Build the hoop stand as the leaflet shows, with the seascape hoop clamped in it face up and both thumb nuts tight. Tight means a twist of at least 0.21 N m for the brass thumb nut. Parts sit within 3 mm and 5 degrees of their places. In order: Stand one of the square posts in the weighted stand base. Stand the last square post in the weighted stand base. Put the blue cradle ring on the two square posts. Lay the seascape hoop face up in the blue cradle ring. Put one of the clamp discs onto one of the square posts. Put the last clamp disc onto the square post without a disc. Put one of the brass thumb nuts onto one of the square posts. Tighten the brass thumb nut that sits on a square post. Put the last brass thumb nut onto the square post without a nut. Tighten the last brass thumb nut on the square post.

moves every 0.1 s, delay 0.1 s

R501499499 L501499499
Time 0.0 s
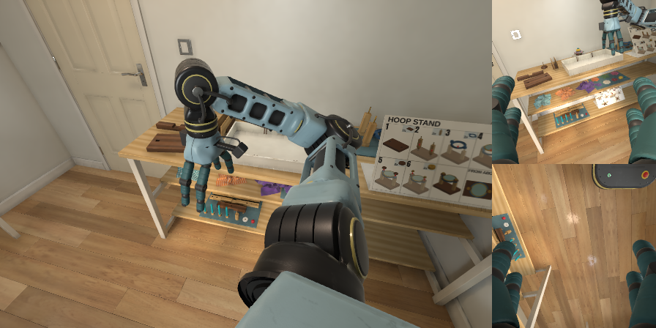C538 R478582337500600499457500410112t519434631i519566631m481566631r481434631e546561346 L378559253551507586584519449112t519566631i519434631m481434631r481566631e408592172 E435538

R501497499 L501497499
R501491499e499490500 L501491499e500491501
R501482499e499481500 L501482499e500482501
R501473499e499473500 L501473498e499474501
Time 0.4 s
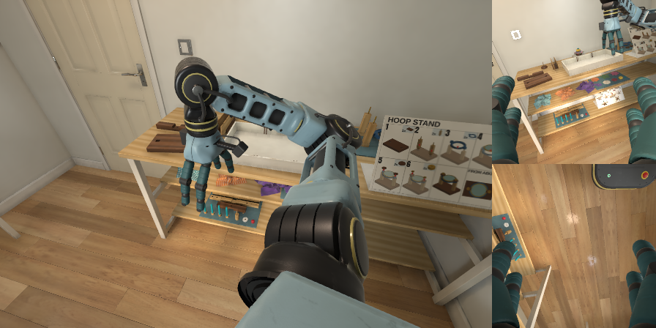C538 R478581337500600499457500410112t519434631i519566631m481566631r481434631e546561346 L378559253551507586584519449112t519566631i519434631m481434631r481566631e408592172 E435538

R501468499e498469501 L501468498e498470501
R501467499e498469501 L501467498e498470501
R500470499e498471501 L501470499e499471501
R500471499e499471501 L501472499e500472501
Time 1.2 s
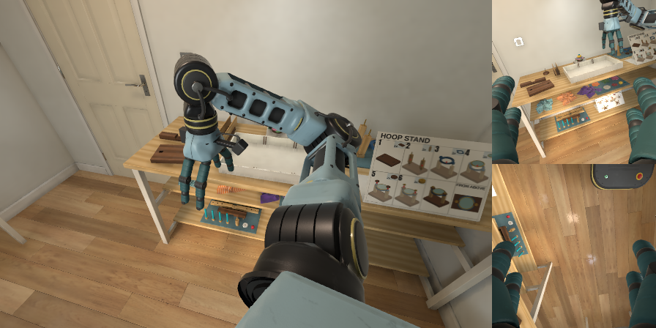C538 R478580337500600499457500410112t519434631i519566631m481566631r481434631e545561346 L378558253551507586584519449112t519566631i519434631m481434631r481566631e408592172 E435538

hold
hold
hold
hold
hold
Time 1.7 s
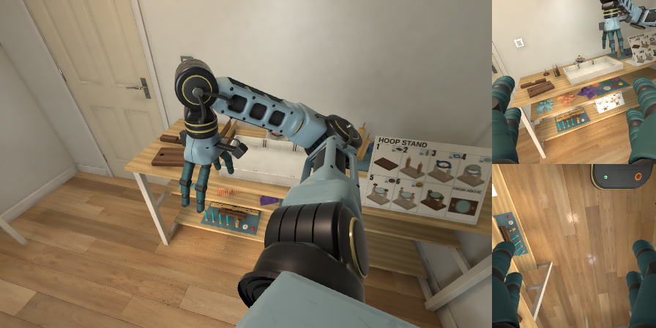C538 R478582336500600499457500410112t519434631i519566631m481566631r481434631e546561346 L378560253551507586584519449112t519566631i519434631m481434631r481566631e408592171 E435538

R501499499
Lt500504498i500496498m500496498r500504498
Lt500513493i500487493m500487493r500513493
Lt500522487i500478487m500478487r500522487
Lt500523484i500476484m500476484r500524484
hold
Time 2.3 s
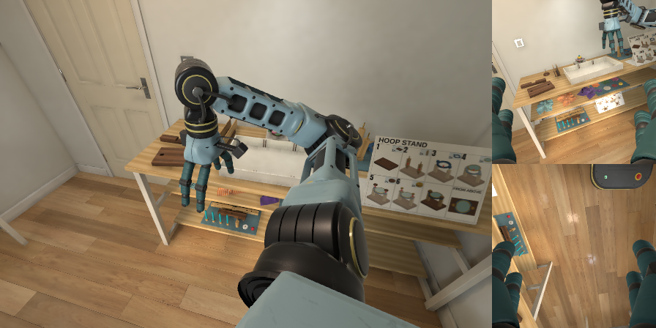C538 R478582337500600499457500410112t519434631i519566631m481566631r481434631e546561346 L378559253551507586584519449112t519579624i519423625m481423625r481577625e408592171 E435538

hold
hold
hold
hold
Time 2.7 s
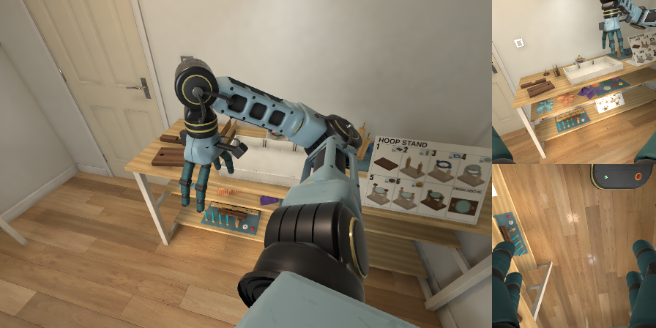C538 R478582337500600499457500410112t519434631i519566631m481566631r481434631e546561346 L378559253551507586584519449112t519592615i519406613m481406613r481594613e408592171 E435538

L500501499499499501500
L498507500497497503500
L495517502493494505500
L490529504488491509500
L484541503483487513500
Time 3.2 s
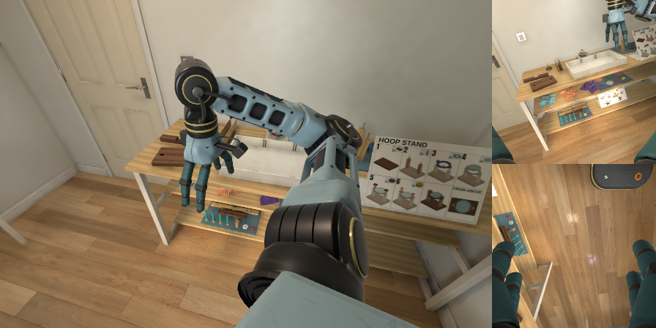C538 R478582337500600499457500410112t519434631i519566631m481566631r481434631e546561346 L377563254547513587585520451112t519592615i519406613m481406613r481594613e408592171 E435538

L477552500478484518500
L471562494474482524500
L465569486471480529500
L459574475468480535500
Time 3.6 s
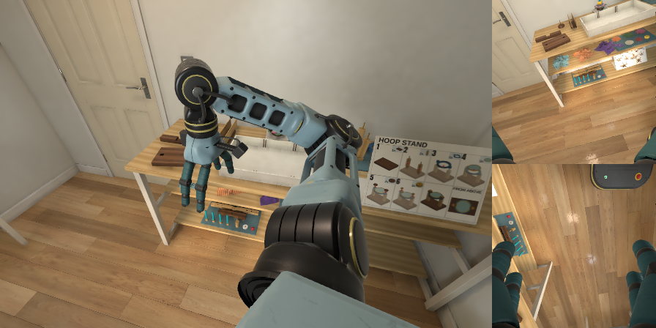C538 R478582337500600499457500410112t519434631i519566631m481566631r481434631e546561346 L369581255526542587588528461112t519592615i519406613m481406613r481594613e409592165 E435538

L454574463465482541500
L452568452462485547500e508491463
L452559443461490552500e510488461
L457546439460496556500e512486459
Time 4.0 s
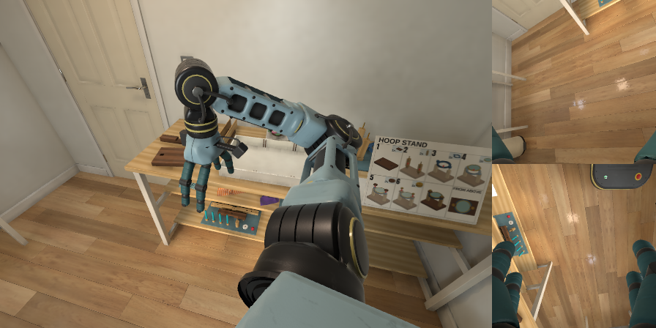C538 R478582337500600499457500410112t519434631i519566631m481566631r481434631e546561346 L355603245488571570579549464112t519592615i519406613m481406613r481594613e411591155 E435538

L465532440459504558500e515485459
L475518447459512560500e516483461
L484499463459523562500e516482464
L489477485457535566500
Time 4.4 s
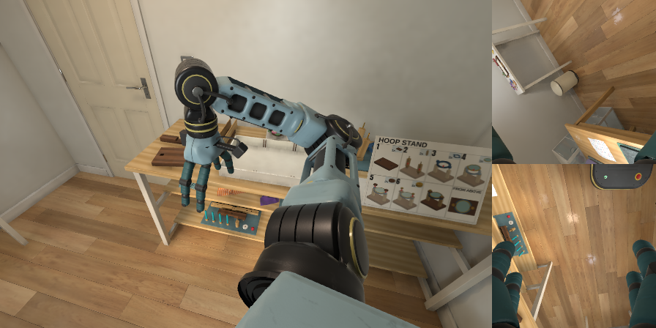C538 R478582337500600499457500410112t519434631i519566631m481566631r481434631e546561346 L339617224435567535532566432112t519592615i519406613m481406613r481594613e416586142 E435538

L493452509452545573500
L499435530444551580500e507492488
L511431543436553586500e504496494
L526442548431551589500e502499497
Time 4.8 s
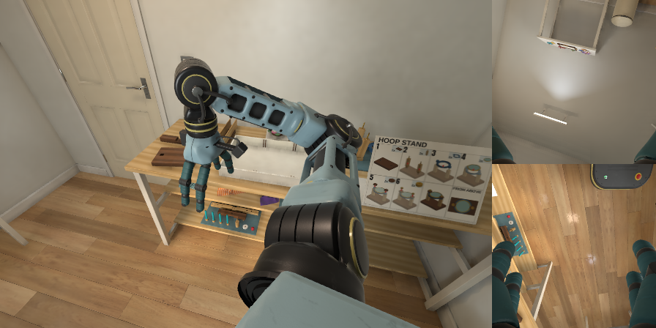C538 R478582337500600499457500410112t519434631i519566631m481566631r481434631e546560346 L335601227417524550452512413112t519592615i519406613m481406613r481594613e419581134 E435538

L538462545429547590500e501499498
L544485539429543589500
L545508529431540586500
L540527518434537581500
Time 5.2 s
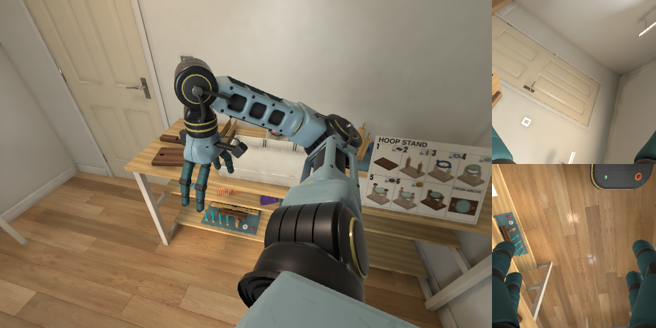C538 R478582337500600499457500410112t519434631i519566631m481566631r481434631e546560346 L345588240438502579455417467112t519592615i519406613m481406613r481594613e420579132 E435538

L532540506437535575500
L522547495441533567500
L513548485445530559500e500500500
L505545478450527551500
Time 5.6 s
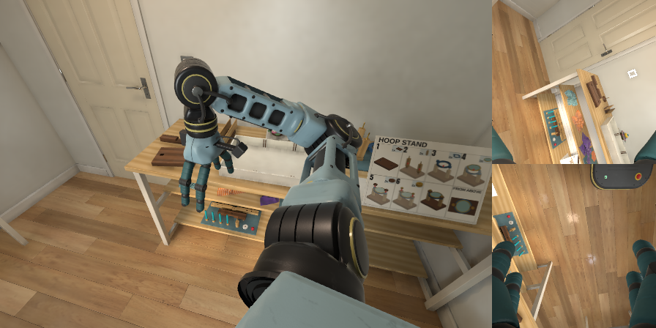C538 R478582337500600499457500410112t519434631i519566631m481566631r481434631e546560346 L358601244467527590550423541112t519592615i519406613m481406613r481594613e420579132 E435538

L499540474456523542500e500500500
L495534473463519534500e500501501
L494526476470515526500
L495518481477511518500
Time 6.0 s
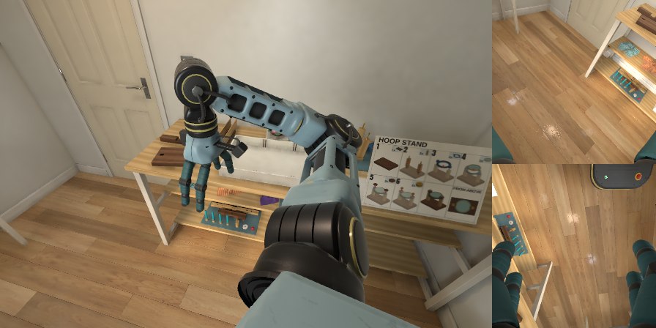C538 R478582337500600499457500410112t519434631i519566631m481566631r481434631e546560346 L358615236469553579586480547112t519592615i519406613m481406613r481594613e420579131 E435538

L496511487485507511500
hold
hold
hold
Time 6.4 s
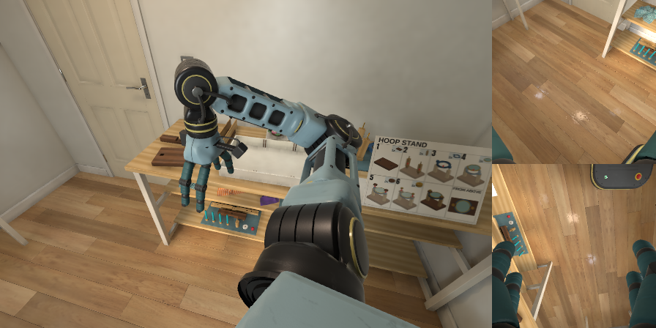C538 R478582337500600499457500410112t519434631i519566631m481566631r481434631e546560346 L356619232468561572591500541112t519592615i519406613m481406613r481594613e420578131 E435538

hold
hold
hold
L502499499
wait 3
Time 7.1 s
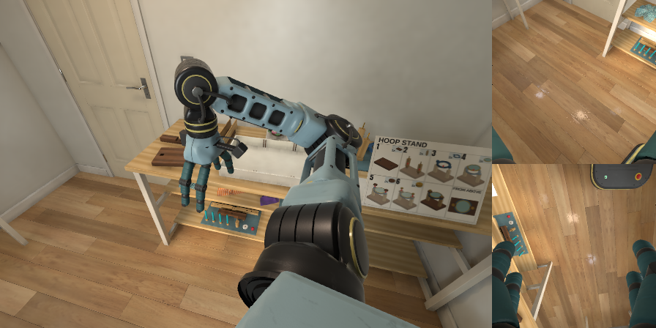C538 R478582337500600499457500410112t519434631i519566631m481566631r481434631e546560346 L356619232468562572591500541112t519592615i519406613m481406613r481594613e420578131 E435538

E502500
L501499499 E514501
E538504
E569507
E601510
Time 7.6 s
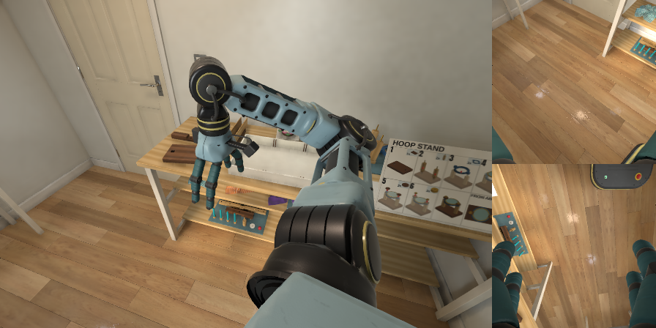C538 R484582338500600499452500412112t519434631i519566631m481566631r481434631e552560343 L357619239472562574593500536112t519592615i519406613m481406613r481594613e415578135 E438538

E628512
E648514
E660515
E662516
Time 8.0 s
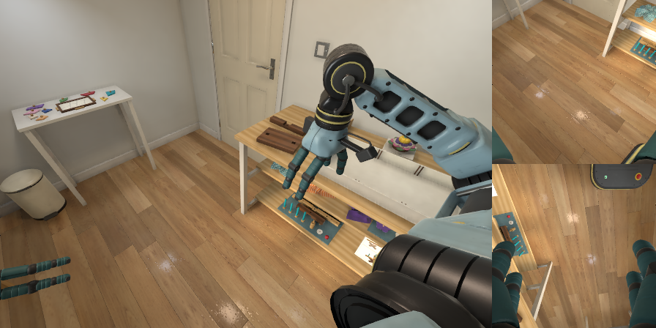C541 R536581331500600499417500444112t519434631i519566631m481566631r481434631e599559305 L378618304509562578599500489112t519592615i519406613m481406613r481594613e381577184 E466540

E654515
E637514
E612511
E581508
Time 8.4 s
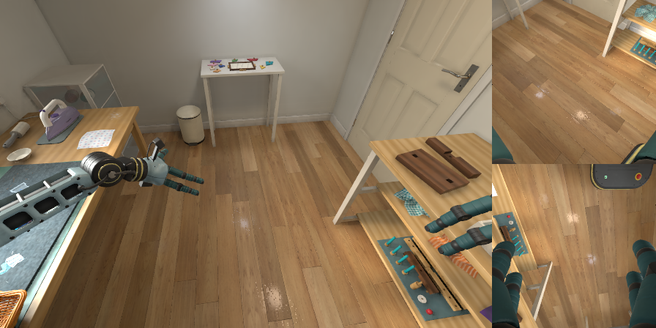C544 R591579286500600499400500508112t519434631i519566631m481566631r481434631e625558226 L450617361556562556571500430112t519592615i519406613m481406613r481594613e379576266 E504544

E547504
hold
hold
hold
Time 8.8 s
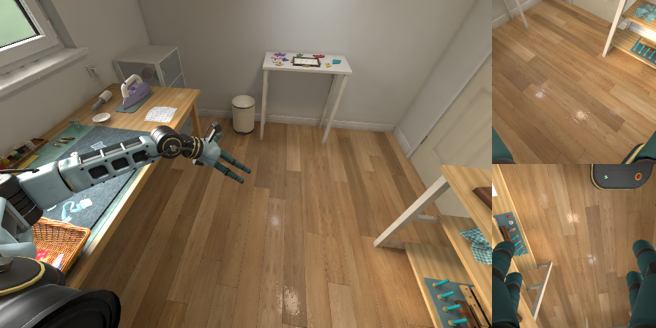C546 R603579258499600500406500535112t519434631i519566631m481566631r481434631e619557191 L488616369569562538549500413112t519592615i519406613m481406613r481594613e394575297 E520546

hold
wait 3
B502500497
B504499493
B507498487
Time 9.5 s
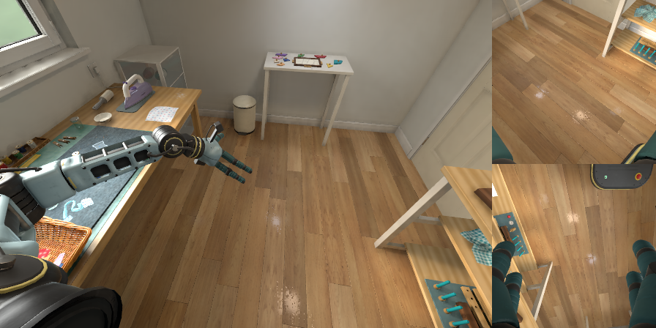C546 R604579257500600500406500535112t519434631i519566631m481566631r481434631e619557191 L489616370569561538548500412112t519592615i519406613m481406613r481594613e394575297 E520546

B511498482
B514497477
B517496472
B519496467
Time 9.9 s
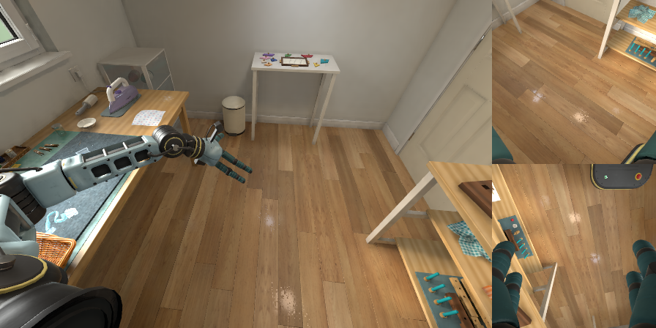C546 R604579257500600500406500535112t519434631i519566631m481566631r481434631e619557191 L489616370569561538548500412112t519592615i519406613m481406613r481594613e393575296 E520546

B522495463
B525494458
B528493454
B530493449
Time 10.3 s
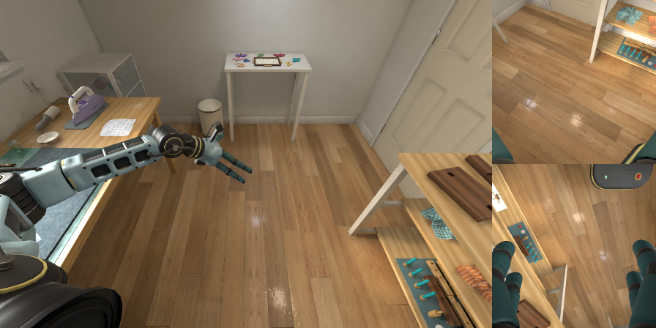C546 R604579257500600500406500535112t519434631i519566631m481566631r481434631e619557192 L489616370569561538548500412112t519592615i519406613m481406613r481594613e392575295 E520546

B532492445
B535491441
B537491437
B539490434
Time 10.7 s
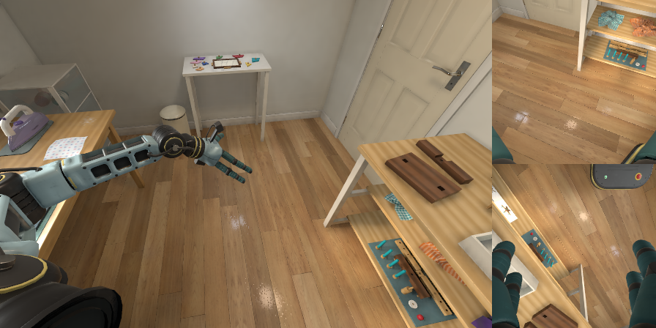C546 R604579257500600500406500535112t519434631i519566631m481566631r481434631e619557190 L489616370569561538548500412112t519592615i519406613m481406613r481594613e395575298 E520546

B541489430
B543489427
B544488424
B545488422
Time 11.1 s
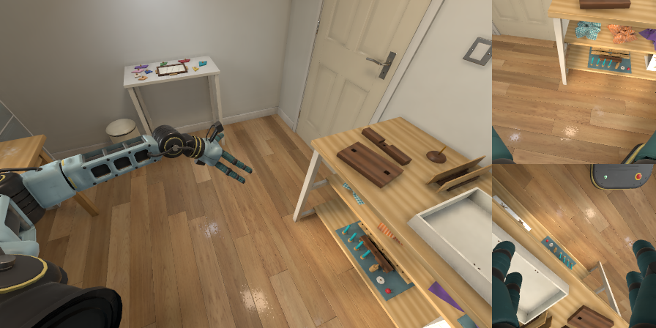C546 R604579257499600500406500535112t519434631i519566631m481566631r481434631e618557192 L489616370569562538548500412112t519592615i519406613m481406613r481594613e391575293 E520546

B547487420
B548487418
B549486416
B550486414
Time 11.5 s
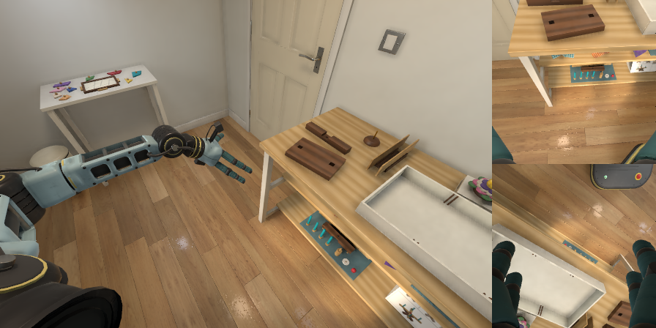C546 R604579257500600500406500535112t519434631i519566631m481566631r481434631e618557192 L489616369569561538548500412112t519592615i519406613m481406613r481594613e391575292 E520546

B551486413
B552486412
B552485411
B552485411
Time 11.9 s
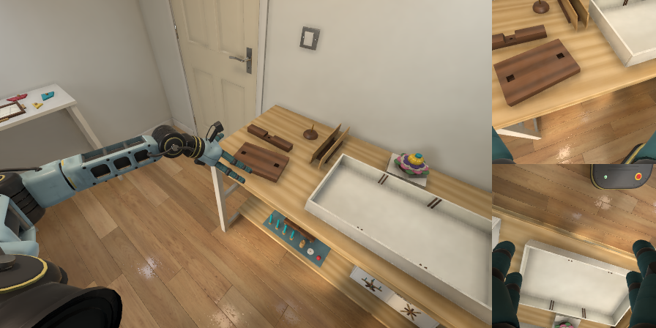C546 R604579257500600500406500535112t519434631i519566631m481566631r481434631e618557192 L489616369569561538548500412112t519592615i519406613m481406613r481594613e390575292 E520546

B551486412
B551486412
B551486412
B551486413
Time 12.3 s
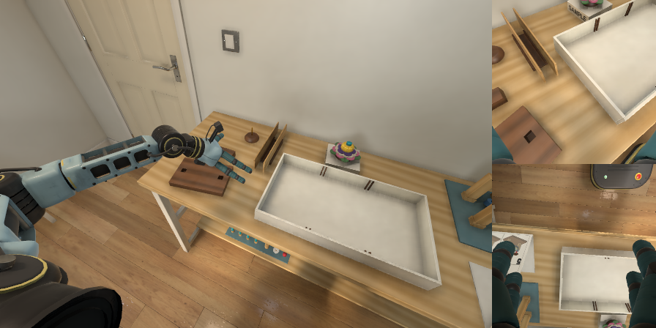C546 R604579257500600500406500535112t519434631i519566631m481566631r481434631e618557192 L489616369569561538548500412112t519592615i519406613m481406613r481594613e390575292 E520546

B550486414
B550486416
B549487418
B547487420
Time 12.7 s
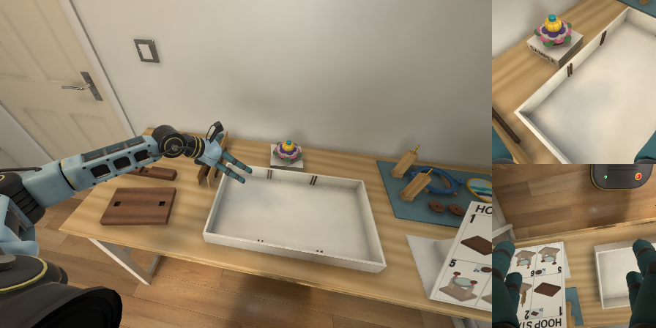C546 R604579257499600500406500535112t519434631i519566631m481566631r481434631e618557191 L489616369569562538548499412112t519592615i519406613m481406613r481594613e390575292 E520546

B545487421
B544488424
B543489427
B541489431
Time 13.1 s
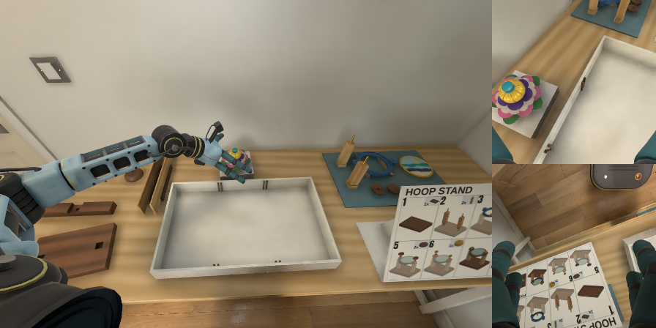C546 R603579257499600500406500535112t519434631i519566631m481566631r481434631e618558191 L489616369569562538548500412112t519592615i519406613m481406613r481594613e391575293 E520546

B539490434
B536491437
B534491441
B532492445
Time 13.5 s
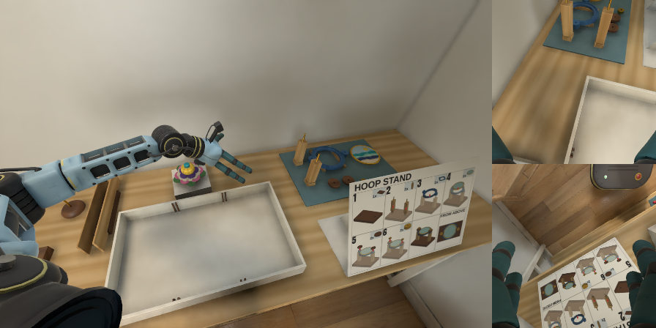C546 R603579257499600500406500535112t519434631i519566631m481566631r481434631e618557191 L489616369569562538548500412112t519592615i519406613m481406613r481594613e391575293 E520546

B530493449
B528494454
B525494459
B522495463
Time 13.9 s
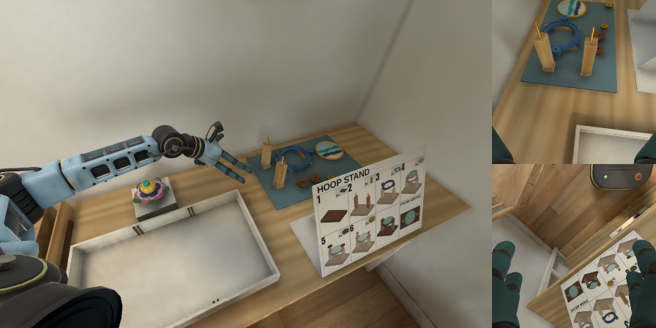C546 R603579257499600500406500535112t519434631i519566631m481566631r481434631e618557191 L489616369569562538548500412112t519592615i519406613m481406613r481594613e392575295 E520546

B519495467
B516496472
B513497477
B511498482
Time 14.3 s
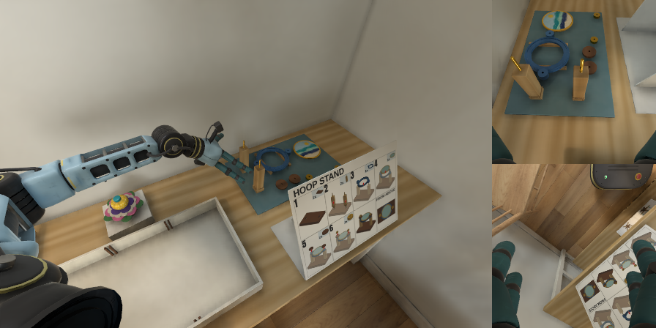C546 R603579257499600500406500535112t519434631i519566631m481566631r481434631e618557190 L489616369569562538548500412112t519592615i519406613m481406613r481594613e392575296 E520546

B508499488
B504499493
hold
hold
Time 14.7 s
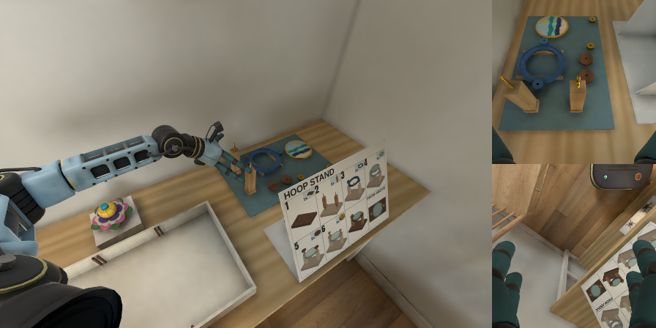C546 R603579257499600499406500535112t519434631i519566631m481566631r481434631e618557190 L489616369569562538548500412112t519592615i519406613m481406613r481594613e394575297 E520546

hold
hold
hold
L499505499t500491506i500509506m500509506r500491506
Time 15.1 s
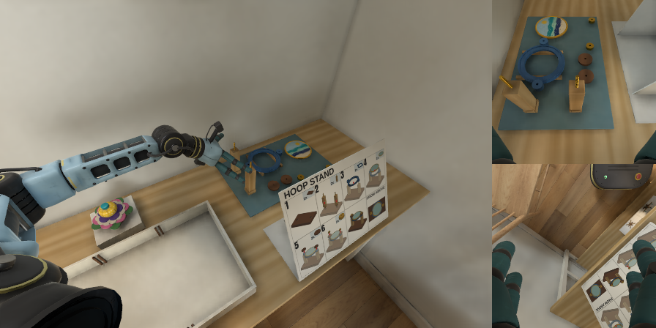C546 R604579257499600500406500535112t519434631i519566631m481566631r481434631e619557190 L489616370569561538548500412112t519592615i519406613m481406613r481594613e394575298 E520546

L498510497t500487508i500513508m500513508r500487508
L498515496t500487508i500512507m500512507r500488507
L498518496t500489507i500512507m500512507r500488507
L498523496t500487508i500512508m500512508r500488508
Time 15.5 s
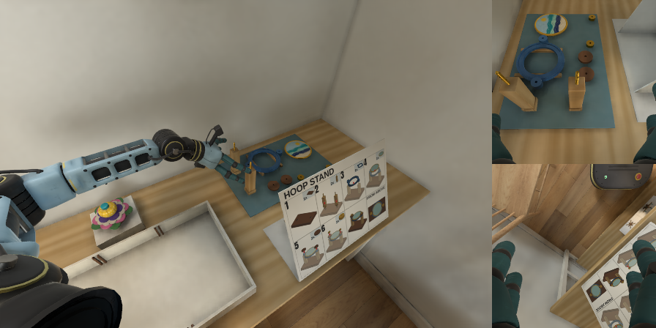C546 R604579257499600500406500535112t519434631i519566631m481566631r481434631e618557190 L489619369569561538548500412112t519579623i519418621m481418621r481582621e394576297 E520546

L497527495t500488507i500512508m500512508r500488508
L497527495t500488504i500511507m500511507r500489507
L497524495t500489502i500512504m500512504r500488504
L498515497t500487500i500513502m500513502r500487502
